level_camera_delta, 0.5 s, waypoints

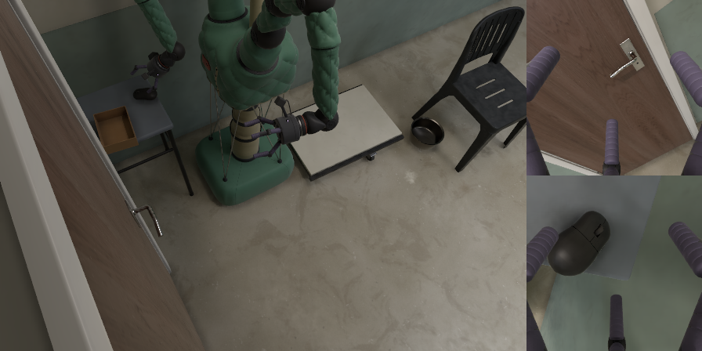R -450 1390 1198, -68 73 -2, -73 -68 -2, 102. L 19 995 647, -95 7 -30, -30 8 95, 102. Camera 2230, 5 88 47, 100 -6 0

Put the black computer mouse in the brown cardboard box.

R482578499501500500501 L500500500500500500500
